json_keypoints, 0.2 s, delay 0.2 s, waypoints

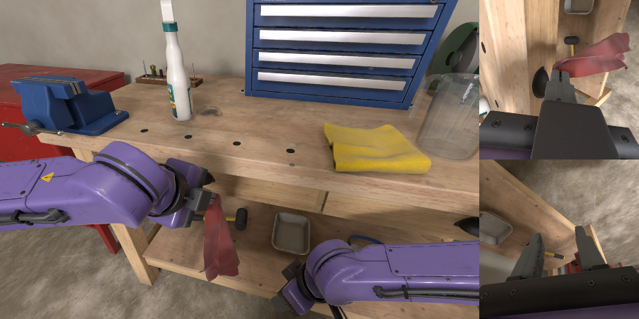R 388 -47 603, 21 27 -94, -78 63 1, 45. L 433 135 833, 68 -16 -71, -69 17 -70, 2. Base. Head 10 35. Camera 137 16 1139, 81 14 -57, 18 -98 0
{"right": {"points": [362.6, -79.1, 715.5, 413.1, -67.1, 602.5, 362.5, -26.1, 603.1]}, "left": {"points": [351.3, 154.6, 918.1, 426.0, 136.7, 825.2, 440.9, 133.1, 840.4]}, "base": [0.0, 0.0, 0.000], "head": [0.176, 0.609]}

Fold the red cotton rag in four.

{"right": {"points": [362.8, -78.8, 758.6, 413.1, -67.2, 645.5, 362.6, -25.9, 646.0]}, "left": {"points": [351.3, 154.6, 960.8, 426.6, 136.6, 868.6, 440.4, 133.2, 882.7]}, "base": [-0.1, 0.0, 0.000]}
